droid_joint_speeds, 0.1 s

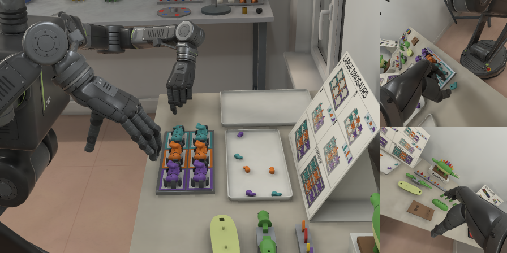R joints 93 89 -47 120 -88 94 -149, 356 -397 334, 0 0 -100, 100 0 0, 96, tips 15 -12 123, 21 106 124, 4 106 125, -13 107 122, -28 104 102. L joints 25 67 -18 109 107 -91 -73, 340 315 75, 1 -1 -100, 20 98 0, 19, tips 15 -23 124, 15 -71 125, 6 -43 74, -10 -41 66, -22 -39 59. Torso joints 259. Base. Camera 599 -1266 827, -12 88 -46, 99 12 -4

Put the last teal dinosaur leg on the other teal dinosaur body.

[0.02, -0.01, 0.02, -0.01, 0.01, 0.03, 0.00, 0.00, 0.000, 0.000, 0.000, 0.000, 0.000, 0.000, 0.000, 0.000, 0.000, 0.000, 0.000, 0.000, 0.000, 0.000, 0.000, -0.74, 0.24, 0.56, 0.35, -0.03, 0.59, -0.36, 0.88, 0.000, 0.000, 0.000, 0.000, 0.000, 0.000, 0.000, 0.000, 0.000, 0.000, 0.000, 0.000, 0.000, 0.000, 0.000, -0.007, 0.000, 0.000, 0.00]
